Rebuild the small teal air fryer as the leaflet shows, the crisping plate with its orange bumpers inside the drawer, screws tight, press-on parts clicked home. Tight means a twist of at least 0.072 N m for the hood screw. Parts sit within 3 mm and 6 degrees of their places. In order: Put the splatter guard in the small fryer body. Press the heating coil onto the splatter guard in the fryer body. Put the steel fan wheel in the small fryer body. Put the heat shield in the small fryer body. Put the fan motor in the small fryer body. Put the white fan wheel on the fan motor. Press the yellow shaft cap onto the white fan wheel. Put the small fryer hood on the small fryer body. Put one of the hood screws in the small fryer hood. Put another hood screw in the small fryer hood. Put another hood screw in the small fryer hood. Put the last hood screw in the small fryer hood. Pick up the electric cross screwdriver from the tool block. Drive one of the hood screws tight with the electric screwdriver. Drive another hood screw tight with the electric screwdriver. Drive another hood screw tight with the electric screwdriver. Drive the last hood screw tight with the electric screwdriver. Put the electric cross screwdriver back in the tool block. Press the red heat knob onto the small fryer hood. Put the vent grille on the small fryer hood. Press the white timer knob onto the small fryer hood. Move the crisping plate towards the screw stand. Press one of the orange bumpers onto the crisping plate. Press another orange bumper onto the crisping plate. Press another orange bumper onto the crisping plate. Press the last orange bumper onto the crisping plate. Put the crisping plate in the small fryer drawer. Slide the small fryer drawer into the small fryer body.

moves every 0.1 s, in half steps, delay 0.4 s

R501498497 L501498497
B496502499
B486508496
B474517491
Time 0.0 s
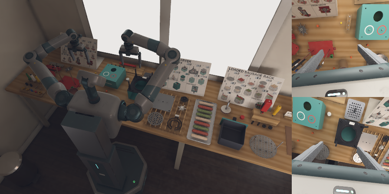C551 R462774545500600500597500475128e535720503 L349797589500600500597500475128e286742533

B463524487
B455528486
B451530485
B453529485
B459526486
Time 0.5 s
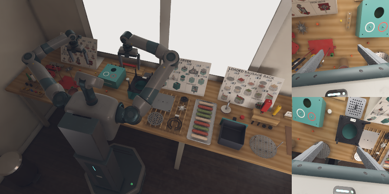C551 R459775539500600499596500473128e531720496 L347797585500600499596500473128e282743530

B468520490
B480512494
hold
hold
hold
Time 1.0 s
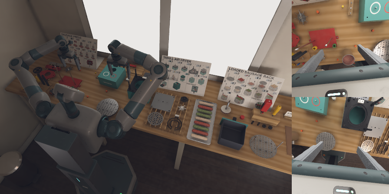C551 R442774516500600500595500468128e513720470 L333797568500600500595499468128e268743518

R500498496
hold
hold
hold
hold
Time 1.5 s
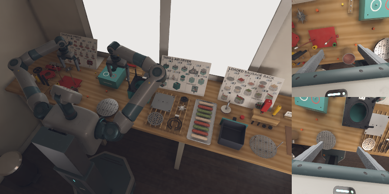C551 R442775514500600499595500467128e510721465 L333798567500600499595500467128e265742516

R521518489 L504498498
R537536477500500500460
R559560461500500500460
R575576453500500500460
R586588448500500500460e578560442
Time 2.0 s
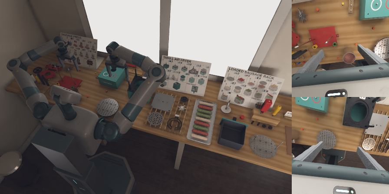C551 R441774513500600500595500468128e510720465 L332797566500600500595500467128e264743515

R590592448500500500462e579562435
R589592446e577564430
R589590446e572566425
R589590446e569568420
R589590446e562570419
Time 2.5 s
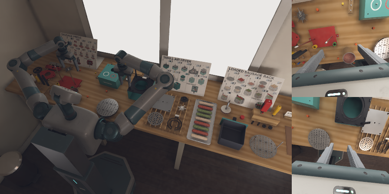C551 R453786507500600500595500468052e522729458 L332797566500600500595500467128e264743515

R589592446500502500500e556566416
R589592446
R589592446
R587592447
R587592447
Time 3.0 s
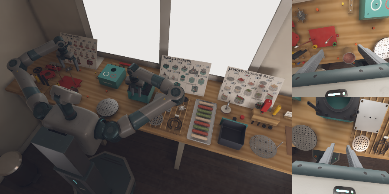C551 R473808495500600500595500468044e537742442 L332797566500600500595500467128e264743515

R587592447
R587592447
R582588449e517540413
R567572459e510526432
R550554470
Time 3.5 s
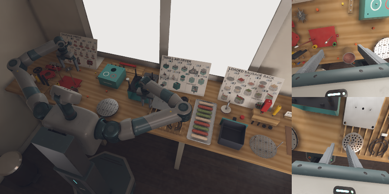C551 R491827484500600500594500467044e546756422 L332797566500600500595500467128e264742515

R527532482
hold
hold
hold
hold
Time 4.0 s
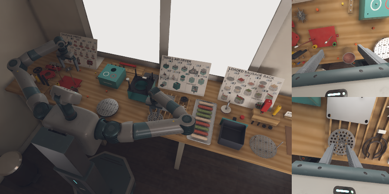C551 R506843476500600500594500467044e550764404 L332797566500600500595500467128e264743515

hold
hold
R499496498
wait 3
R499520498
R499542498
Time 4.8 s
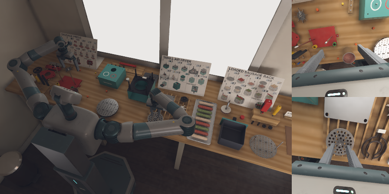C551 R507845475500600500594500467044e550764403 L332797566500600500595500467128e264743515

R499558498
R499556498
R499538498
hold
hold
R499500498500500500460
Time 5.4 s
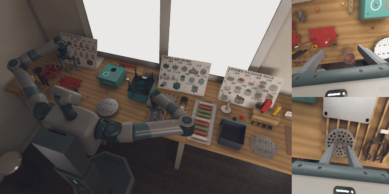C551 R507848475500600500594500467044e550766404 L332797566500600500595500467128e264743515

R499500498500500500460
R499500498500500500460
R499500498500500500481
hold
hold
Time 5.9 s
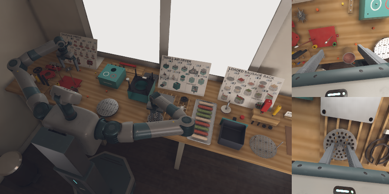C551 R507855475500600500594500467044e550768404 L332797566500600500595500467128e264743515

R499472498
R498442501
R492404506 L499498498
R483382511e499458512
R468372521e494450537
R455374532e490446556
R444380544e485446577
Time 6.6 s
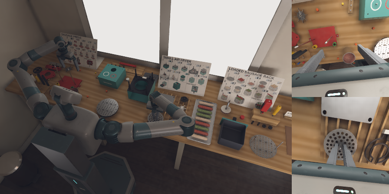C551 R507852475500600500594500467019e550767404 L332797566500600500595500467128e264743515

R438384554e480444589
R434392560e473442597
R433396567e466438600
R433402576
R437406584
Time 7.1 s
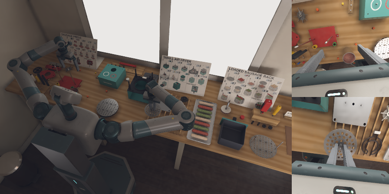C551 R500827481500600500594500467019e549757411 L332797566500600500595500467128e264743515

R441414592
R446420601
R453432611
R461444618e432464600
R472466626e430474596
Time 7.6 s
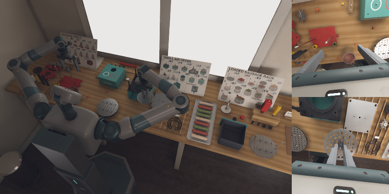C551 R487806495500600499594500467019e542745431 L332797566500600500595500467128e264743515

R483490630
R495522623
R503552613
R510584591
R511606571
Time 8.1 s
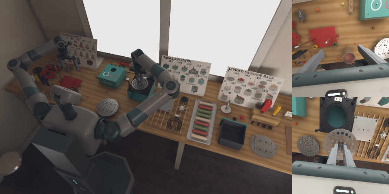C551 R478792519500600499594500467019e529736452 L332797566500600500595500467128e264743515

R511622548
R508626529
R507610514
R506584504e500542509
R504548498
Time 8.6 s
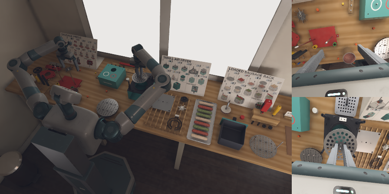C551 R477803542500600499594500467019e518743468 L332797566500600500595500467128e264743515

hold
hold
hold
R501500497
hold
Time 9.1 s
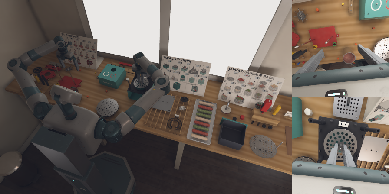C551 R478824546500600499594500467019e518753471 L332797566500600500595500467128e264742515

hold
hold
R503498496
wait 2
R501510497
R501522497
R500528496
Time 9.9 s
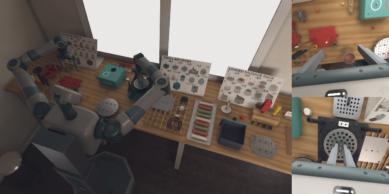C551 R478825546500600500594500467019e518754471 L332797566500600500595500467128e264742515

R501526497
R501516497
hold
hold
R501500497500500500517
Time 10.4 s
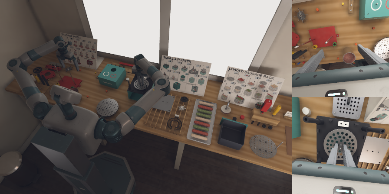C551 R478828546500600500594500467019e518755471 L332797566500600500595500467128e264742515

hold
R501500497
hold
R501494497
R501470497
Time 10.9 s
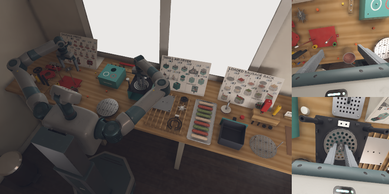C551 R478830546500600499594500467036e518756471 L332797566500600500595500467128e264742515

R503446496
R519436493
R537444485500500500518
R573470472
R604492461
R624514448
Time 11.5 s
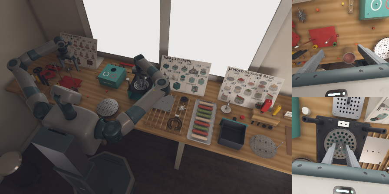C551 R478827546500600499594500467036e518755471 L332797566500600500595500467128e264742515

R628524439e562518424
R625530432e561520417
R622532427e558520415
R617536421e555522409
R613540414500500500500e551522407
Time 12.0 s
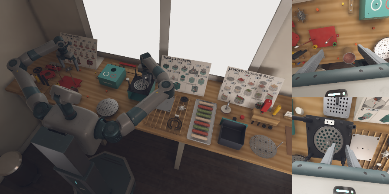C551 R494821541500600500594500467053e526753462 L332797566500600500595500467128e264742515

R605542406
R601542402
R593542397
R588542390
R581544385
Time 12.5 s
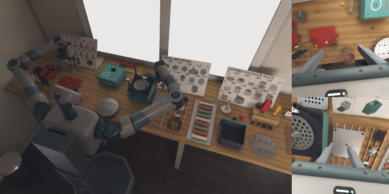C551 R519828526500600500594500467054e539757443 L332797566500600500595500467128e264742515

R575544383
R567544381
R559542383
R546538400
R533528423
